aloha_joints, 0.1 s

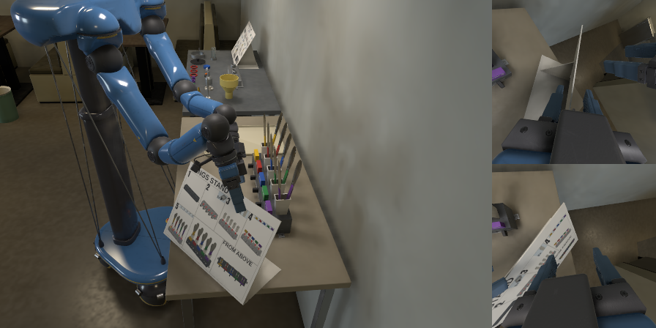R joints 33 43 91 0 -109 -48, 601 -557 331, 35 -23 -91, 20 -93 31, 71. L joints -48 55 49 16 -58 21, 568 -414 295, 30 -69 -66, -51 -70 50, 40. Torso joints 717. Base. Camera 699 -1289 992, -9 81 -58, 99 14 4
[-0.846, 0.957, 0.856, 0.282, -1.005, 0.367, 0.43, 0.581, 0.752, 1.583, 0.000, -1.905, -0.840, 0.76, 0.717, 0.000, 0.000, 0.000]

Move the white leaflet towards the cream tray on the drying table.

[-0.849, 0.954, 0.850, 0.281, -0.996, 0.368, 0.43, 0.581, 0.752, 1.583, 0.000, -1.905, -0.840, 0.76, 0.717, 0.000, 0.000, 0.000]
